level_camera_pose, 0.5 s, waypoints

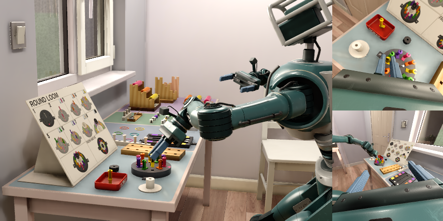R 285 270 1833, -75 7 -65, -64 -28 71, 110. L -33 445 1384, -64 74 -19, -28 0 96, 14. Base. Camera 1259, 0 21 98, 100 -2 0
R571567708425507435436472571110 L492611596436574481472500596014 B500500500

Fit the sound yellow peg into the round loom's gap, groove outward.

L492615596436574481471500596009
